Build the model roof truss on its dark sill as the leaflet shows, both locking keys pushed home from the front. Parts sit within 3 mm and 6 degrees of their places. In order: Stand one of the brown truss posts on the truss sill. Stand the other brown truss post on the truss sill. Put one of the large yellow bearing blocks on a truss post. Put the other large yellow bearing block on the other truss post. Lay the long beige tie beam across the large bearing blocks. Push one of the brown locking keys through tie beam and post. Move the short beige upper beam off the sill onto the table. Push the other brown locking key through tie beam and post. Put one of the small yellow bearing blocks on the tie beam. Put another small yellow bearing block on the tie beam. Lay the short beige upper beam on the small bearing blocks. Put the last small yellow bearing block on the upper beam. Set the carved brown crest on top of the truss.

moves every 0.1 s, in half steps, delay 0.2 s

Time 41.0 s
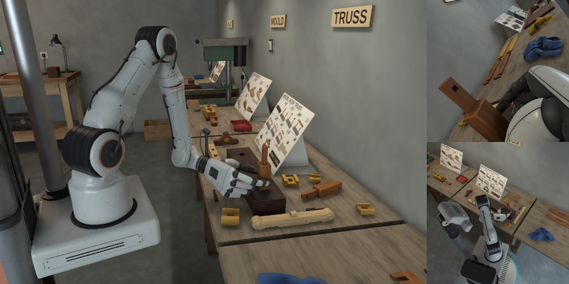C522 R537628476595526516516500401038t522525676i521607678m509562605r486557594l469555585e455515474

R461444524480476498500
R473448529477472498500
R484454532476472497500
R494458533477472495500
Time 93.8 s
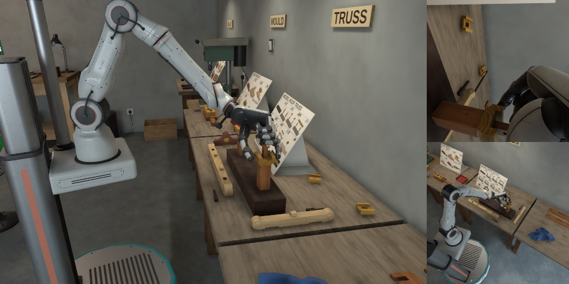C522 R541608477513559420599499515047t521519676i521613678m509562604r486557590l470555581e424497515

Rr500500503l500501502
Rr500500502
R497496503l501501502
R496484513
R494466527
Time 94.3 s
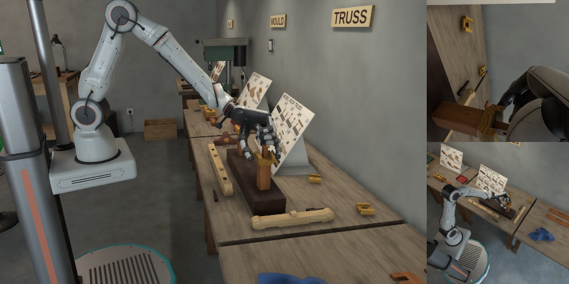C522 R541608478513559420599499515047t521519676i521613678m509562605r486557594l470555584e424497515

R491446541
R488432551
R485424560500500503500
R481422564
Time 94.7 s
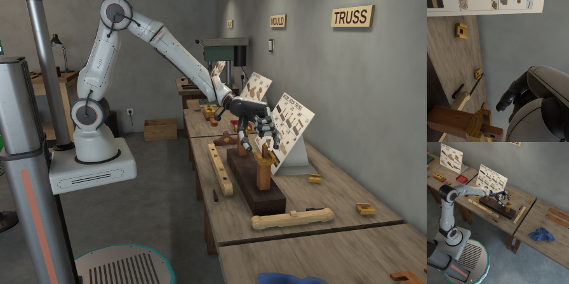C522 R539598486513558420599498515047t521519676i521613678m509562605r486557594l470556585e417494516

R474424569503500503500
R467428573506500503500
R462438576506500503500
R459446579507500501500
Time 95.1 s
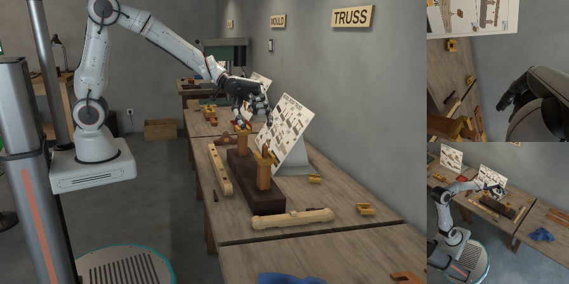C522 R534582501513560421599499516047t521519676i521613678m509562605r486557594l470556585e406490517

R456460582509502503500
R451470585510502504500
R446488587510502504500
R445502585510502504500
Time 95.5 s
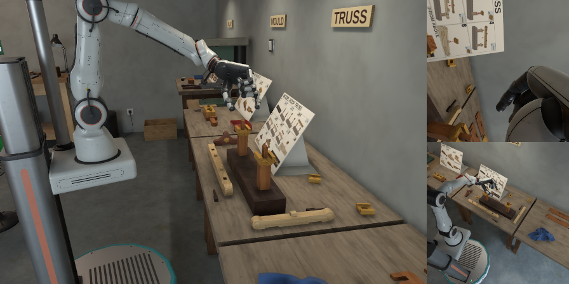C522 R524573519514565425599499517047t521519676i521613678m509562605r486557594l470556585e397488517

R446518584510500504500
R446532581510500504500
R450548574510502504500
R454562567509502505500
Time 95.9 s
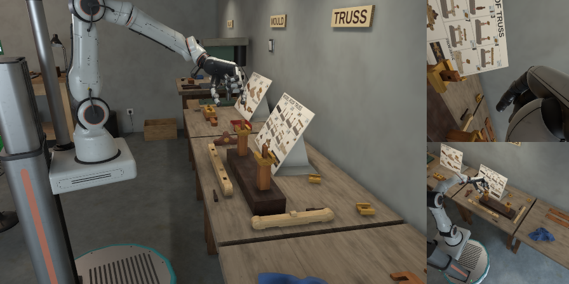C522 R513576538513570430599498517047t521519676i521613678m509562605r486557594l470556585e394488518

R458576557509500505500
R463586545509500503500
R470594532507500501500
R478600523506500503500
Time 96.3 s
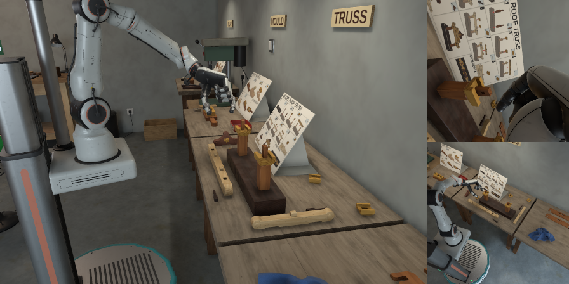C522 R504592551512574434599499517047t521519676i521613678m509562605r486557594l470556585e398489523

R485600510506500503500
R489600500506502500500
R493594490
R498582485503500500500
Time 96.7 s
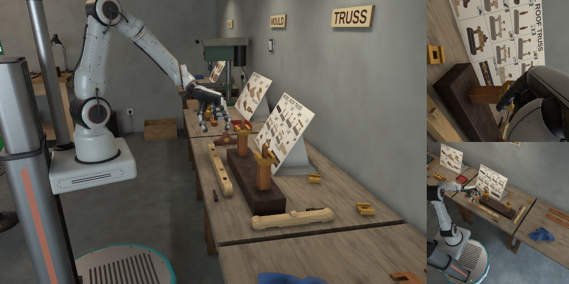C522 R500614554510576436599500516047t521519676i521613678m509562605r486557594l470556585e406493532

R501558482
R501540482
R500520489
hold
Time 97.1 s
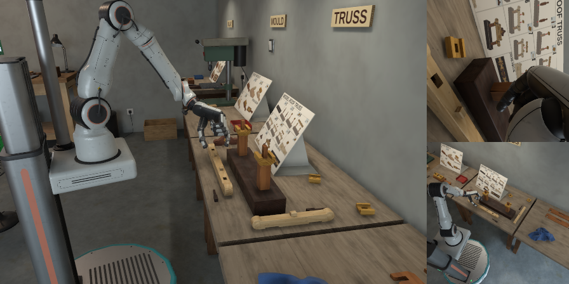C522 R500627551510576436599500515047t521519676i521613678m509562605r486557594l470556585e412496537

hold
hold
hold
hold
R500500497
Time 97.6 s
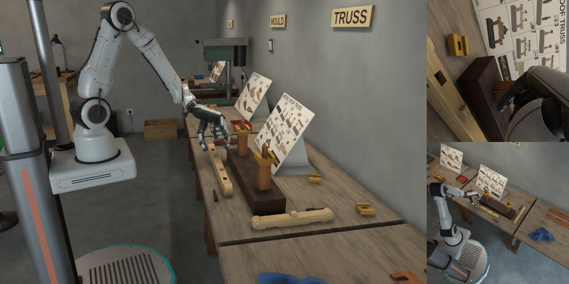C522 R500629551510577437599499516047t521519676i521613678m509562605r486557594l470556585e413496537

hold
R500498497
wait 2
R501512493t500506500i500495500
R502524486t500512500i500489500
R504538479t500512500i500488500
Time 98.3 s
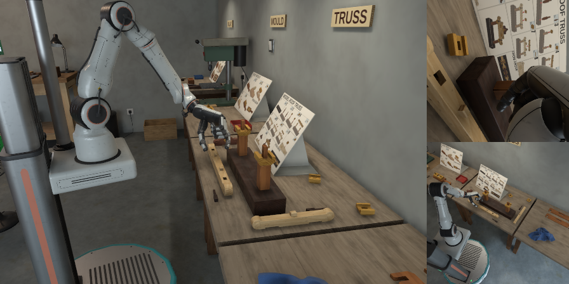C522 R500629550511577437599499516047t521519676i521613678m509562605r486557594l470556585e414496538

R505546474t500511500i500489500
R505548472501500499500t500501500i500498500r500500499l500500499
R503542473t501507499i501492499m500500497r500500497l500500497
R502530480t500502500i500498500m500500501r499500500l500499500
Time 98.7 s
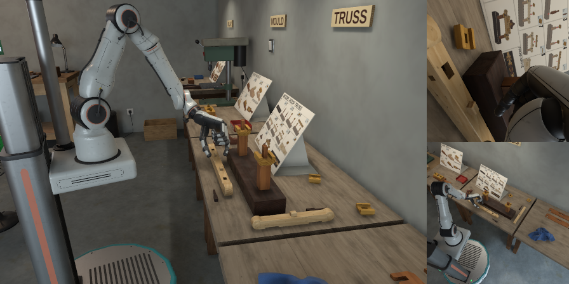C522 R502638546510577437599500515026t521533677i522599678m509562605r486557594l470556585e420500541

R500520486t500504499i500496499m500500501r499500500l500500501
R498508493t500510498i500490498m500500497r500501497l500501498
R500502497t501517496i502484496r500500496l501501496
Rm500500495r500500496
